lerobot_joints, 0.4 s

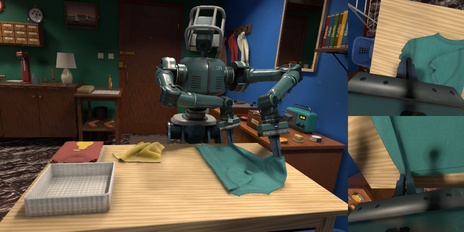R joints 76 5 -100 111 -112 71 -71, 277 104 839, 0 25 -97, 0 -97 -25, 5. L joints 100 26 -117 86 -103 63 -117, 586 156 896, 37 11 -92, -1 -99 -13, 3. Torso joints 381. Base. Camera 1334 -399 1229, -96 18 -23, 17 98 5
{"right_j1.pos": 75.7, "right_j2.pos": 5.2, "right_j3.pos": -100.4, "right_j4.pos": 111.0, "right_j5.pos": -112.5, "right_j6.pos": 70.7, "right_j7.pos": -71.3, "right_grip.pos": 5, "left_j1.pos": 99.7, "left_j2.pos": 26.4, "left_j3.pos": -116.9, "left_j4.pos": 85.7, "left_j5.pos": -103.0, "left_j6.pos": 63.4, "left_j7.pos": -116.9, "left_grip.pos": 2, "t1.pos": 380.6, "forward.pos": 0.0, "left.pos": 0.0, "turn_left.pos": 0.0}

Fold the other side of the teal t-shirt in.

{"right_j1.pos": 73.7, "right_j2.pos": 14.4, "right_j3.pos": -100.0, "right_j4.pos": 118.5, "right_j5.pos": -117.9, "right_j6.pos": 63.6, "right_j7.pos": -71.9, "right_grip.pos": 6, "left_j1.pos": 100.4, "left_j2.pos": 16.3, "left_j3.pos": -116.0, "left_j4.pos": 81.5, "left_j5.pos": -103.0, "left_j6.pos": 69.1, "left_j7.pos": -113.0, "left_grip.pos": 0, "t1.pos": 380.6, "forward.pos": -0.3, "left.pos": 0.1, "turn_left.pos": 0.0}
